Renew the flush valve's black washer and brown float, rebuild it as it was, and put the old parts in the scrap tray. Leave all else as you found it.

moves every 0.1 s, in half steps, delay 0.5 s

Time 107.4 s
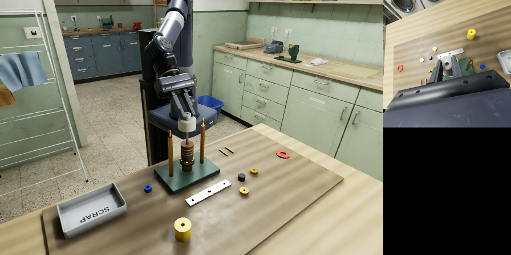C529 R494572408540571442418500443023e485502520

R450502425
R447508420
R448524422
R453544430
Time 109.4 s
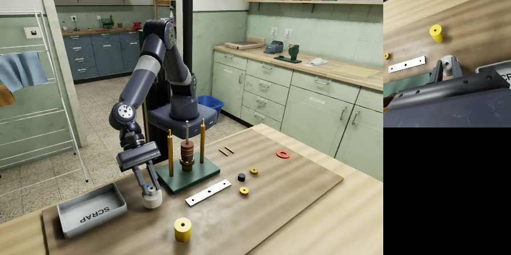C529 R470619372541571442418500442023e468529471

hold
hold
R501498502
hold
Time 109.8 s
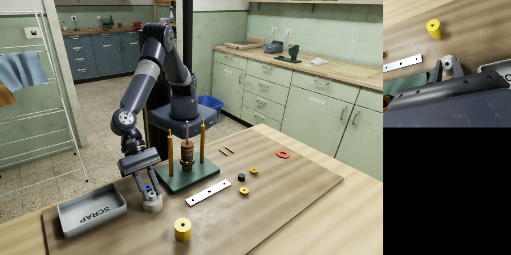C529 R470622372541571442418500443034e467530470

hold
R500484504
R498470508500500500518
R492468523
R486476540
R477486564
R470494584
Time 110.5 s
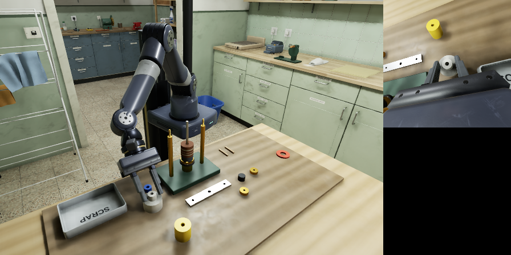C529 R470622372541571442418500443038e467529471

R477492592
R489488597
R510480593
R533470585
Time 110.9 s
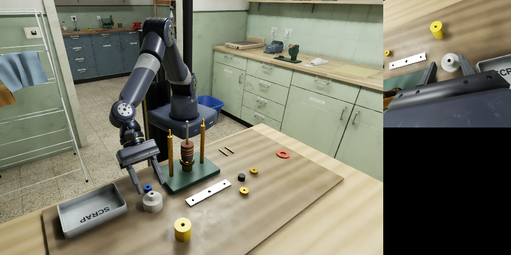C529 R468616378541571442418500443056e467523478

R556462574
R569458564
R572458553
R570462541
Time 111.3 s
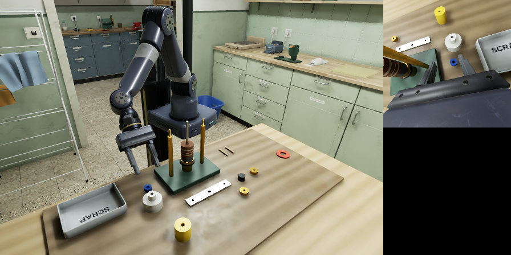C529 R464614398540570442418500443056e467514491

R561474518
R552486493
R543498471
R538504457
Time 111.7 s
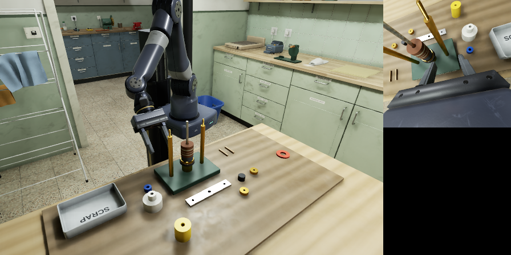C529 R476606413540571442418500443056e477506506

R528504461
R517502474
R507502489
hold
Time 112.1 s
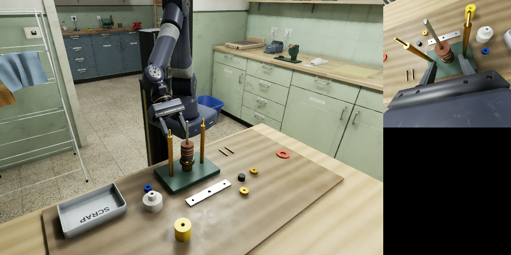C529 R489601415540571442418500443056e482504510

hold
R500498500500500500479
hold
hold
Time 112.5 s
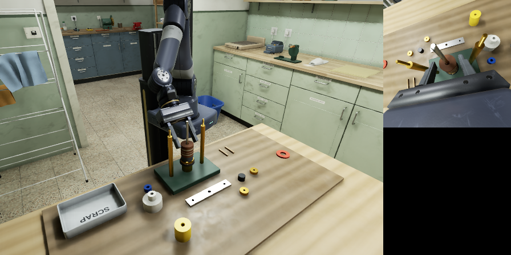C529 R494602408540571442418500443056e482506505

hold
hold
hold
R500482500
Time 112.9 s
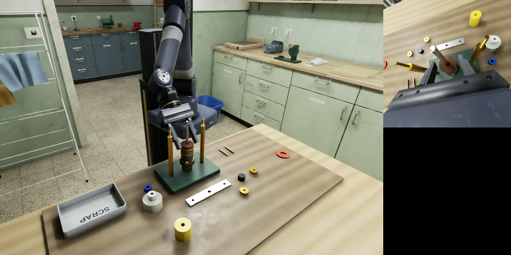C529 R494602408541571442418500443046e482506505

R500462500
R499438503
R499422503
R500414500
R500414500
